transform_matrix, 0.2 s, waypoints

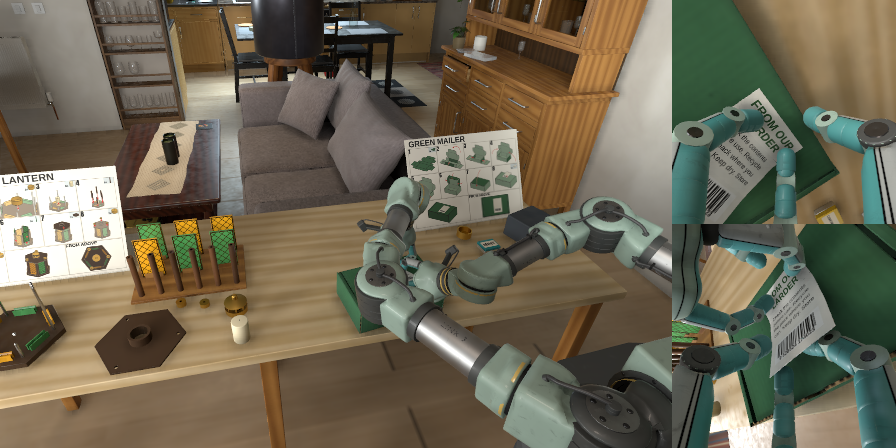R 563 244 906, 76 28 -59, -55 -21 -81, 27, tips 0 -20 147, 21 12 146, -18 10 147. L 661 240 894, 25 1 -97, 97 8 25, 39, tips 0 27 147, 22 -15 146, -26 -12 147. Base. Camera -149 623 1605, 80 -23 -56, -27 -96 1
right matrix: 0.350 -0.549 0.759 0.563 -0.937 -0.206 0.283 0.244 0.001 -0.810 -0.586 0.906; gripper: 0.027; thumb: 0.000 -0.020 0.147; index: 0.021 0.012 0.146; middle: -0.018 0.010 0.147
left matrix: -0.084 0.966 0.246 0.661 0.996 0.083 0.013 0.240 -0.008 0.246 -0.969 0.894; gripper: 0.039; thumb: 0.000 0.027 0.147; index: 0.022 -0.015 0.146; middle: -0.026 -0.012 0.147
base: 0.000 0.000 0.000

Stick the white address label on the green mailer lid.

right matrix: 0.352 -0.548 0.759 0.547 -0.936 -0.207 0.284 0.242 0.001 -0.811 -0.585 0.905; gripper: 0.032; thumb: 0.000 -0.022 0.147; index: 0.023 0.012 0.147; middle: -0.020 0.011 0.147
left matrix: -0.082 0.967 0.243 0.661 0.997 0.082 0.014 0.240 -0.006 0.243 -0.970 0.887; gripper: 0.047; thumb: 0.000 0.028 0.147; index: 0.027 -0.017 0.148; middle: -0.030 -0.019 0.149
